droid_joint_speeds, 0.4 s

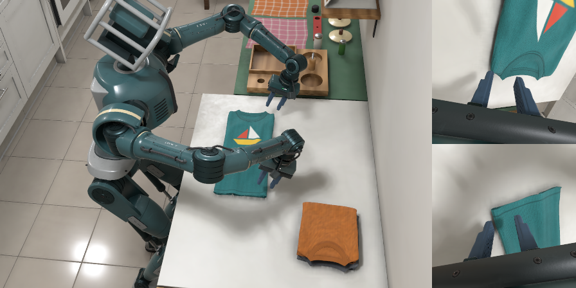R joints 97 26 -111 73 116 -90 -47, 483 -156 870, -35 -1 -94, -94 0 35, 34. L joints 99 36 -114 75 115 -91 -55, 480 239 871, -36 0 -93, -93 -1 36, 34. Torso joints 337. Base. Camera 545 -1289 2177, -14 70 -70, 99 15 -5

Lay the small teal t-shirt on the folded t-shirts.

[0.09, 0.10, -0.02, 0.24, -0.08, 0.16, 0.42, 0.66, 0.04, 0.10, 0.05, 0.20, -0.12, 0.11, -0.17, 0.66, 0.000, 0.000, 0.000, 0.000]
